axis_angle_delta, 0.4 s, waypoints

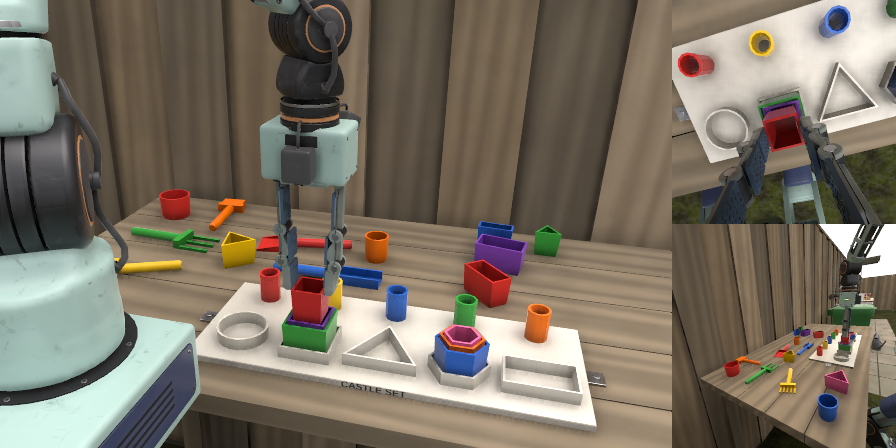R 282 -159 875, 0 0 -100, -1 -100 0, 37. Base. Camera -315 -345 1202, 89 23 -39, 26 -97 1

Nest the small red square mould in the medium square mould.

position: 0.0 0.0 -2.9; rotation: -0.57 -0.75 -0.33 0.3; gripper: 3.1
base: 0.0 0.0 0.0
